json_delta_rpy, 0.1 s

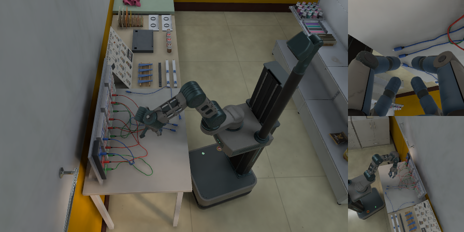R 495 -72 965, -41 -29 -87, -8 -93 35, 32, tips 0 -26 158, 26 0 158, 0 25 158, -26 0 157. Base. Camera 752 764 2189, -23 -57 -79, -94 33 4

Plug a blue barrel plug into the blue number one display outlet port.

{"arm": {"position": {"x": -10.6, "y": -5.3, "z": -7.7}, "rotation": {"roll": 0.5, "pitch": -0.5, "yaw": -7.6}}}
